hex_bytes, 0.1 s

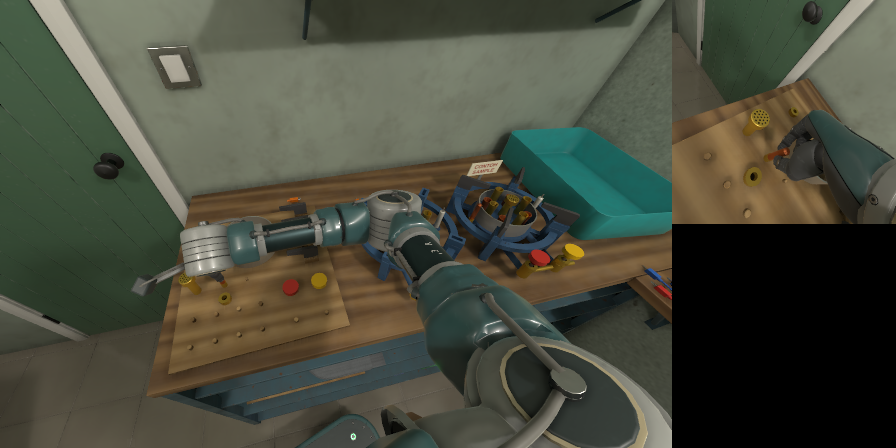R -278 519 308, 0 100 0, -61 0 79, 0, tips 15 35 124, 16 57 125, 7 44 68, -10 40 60, -21 40 55. Base. Head -28 48. Camera 583, 0 75 67, 100 0 0

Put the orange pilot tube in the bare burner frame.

8018057DD800800800FFF800800800800800800800800800800800800800800800800800800800800
